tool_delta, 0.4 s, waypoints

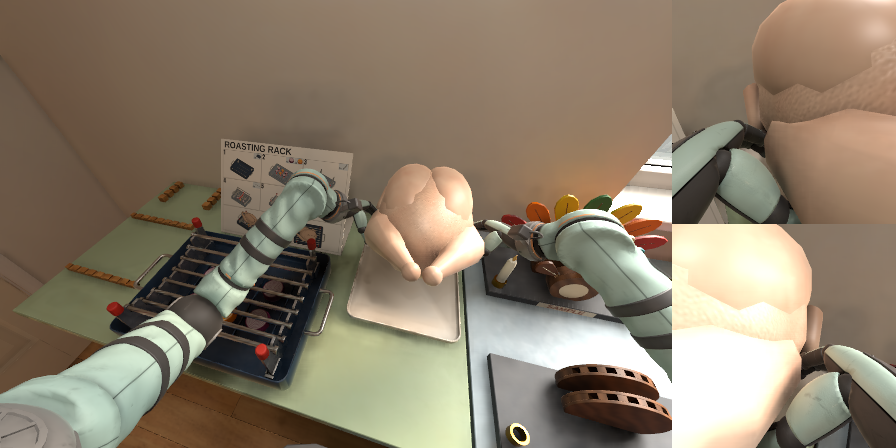R 249 426 361, -60 80 6, 17 6 98, 66, tips 24 2 104, 19 81 106, 7 80 105. L 74 426 412, 51 81 -28, -39 -7 -92, 66, tips 19 -1 104, 15 -80 105, 3 -80 104. Base. Head 16 37. Camera 625, -2 69 72, 100 3 0

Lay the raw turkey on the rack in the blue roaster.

R512496496500500497498t510500499i506490501m501508498 L512504494501500503503t510501499i509502500m501497500 B483529474
